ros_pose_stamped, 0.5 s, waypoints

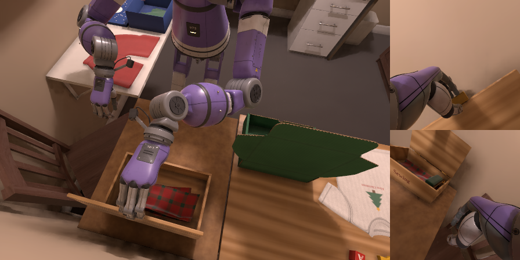R 400 -224 902, 7 0 -100, 100 0 7, 22, tips 15 28 124, 21 65 125, 4 65 125, -12 66 122. L 704 32 1086, 67 -2 -74, -74 1 -67, 21, tips 15 -30 124, 21 -65 125, 4 -66 125, -12 -65 122. Base. Camera 733 158 1527, -47 -8 -88, -24 97 3
right_pose: {position: {x: 0.4004, y: -0.2240, z: 0.9018}, orientation: {x: 0.706, y: 0.707, z: 0.024, w: 0.025}}
right_gripper: {position: 0.0220}
right_thumb: {thumb_x: 0.0152, thumb_y: 0.0281, thumb_z: 0.1245}
right_index: {index_x: 0.0210, index_y: 0.0650, index_z: 0.1254}
right_middle: {middle_x: 0.0042, middle_y: 0.0652, middle_z: 0.1249}
right_ring: {ring_x: -0.0124, ring_y: 0.0659, ring_z: 0.1218}
left_pose: {position: {x: 0.7038, y: 0.0317, z: 1.0856}, orientation: {x: -0.654, y: 0.667, z: -0.257, w: 0.248}}
left_gripper: {position: 0.0209}
left_thumb: {thumb_x: 0.0153, thumb_y: -0.0297, thumb_z: 0.1243}
left_index: {index_x: 0.0212, index_y: -0.0654, index_z: 0.1251}
left_middle: {middle_x: 0.0036, middle_y: -0.0658, middle_z: 0.1248}
left_ring: {ring_x: -0.0124, ring_y: -0.0653, ring_z: 0.1220}
base: {forward: 0.0000, left: 0.0000, turn_left: 0.000}

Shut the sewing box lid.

right_pose: {position: {x: 0.4009, y: -0.2239, z: 0.9018}, orientation: {x: 0.707, y: 0.707, z: 0.024, w: 0.026}}
right_gripper: {position: 0.0221}
right_thumb: {thumb_x: 0.0153, thumb_y: 0.0282, thumb_z: 0.1245}
right_index: {index_x: 0.0211, index_y: 0.0652, index_z: 0.1248}
right_ring: {ring_x: -0.0127, ring_y: 0.0657, ring_z: 0.1218}
left_pose: {position: {x: 0.6997, y: 0.0324, z: 1.0961}, orientation: {x: -0.663, y: 0.672, z: -0.236, w: 0.231}}
left_gripper: {position: 0.0274}
left_thumb: {thumb_x: 0.0153, thumb_y: -0.0257, thumb_z: 0.1243}
left_index: {index_x: 0.0203, index_y: -0.0670, index_z: 0.1246}
left_middle: {middle_x: 0.0037, middle_y: -0.0671, middle_z: 0.1248}
left_ring: {ring_x: -0.0124, ring_y: -0.0684, ring_z: 0.1220}
